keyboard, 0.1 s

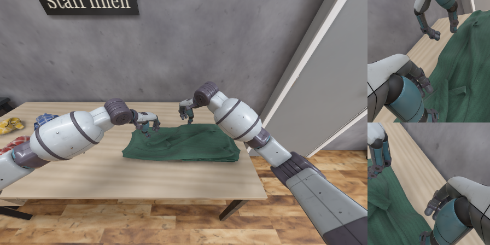R 18 494 558, 0 100 0, -55 1 83, 36, tips 21 30 153, 30 86 154, 6 86 154. L -181 519 475, 1 100 1, -50 1 -87, 36, tips 21 -30 153, 30 -86 154, 6 -86 154. Base. Head 0 43. Camera 1451, 0 68 73, 100 0 0

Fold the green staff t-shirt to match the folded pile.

R> a18 w8 L> a12 f2 s3
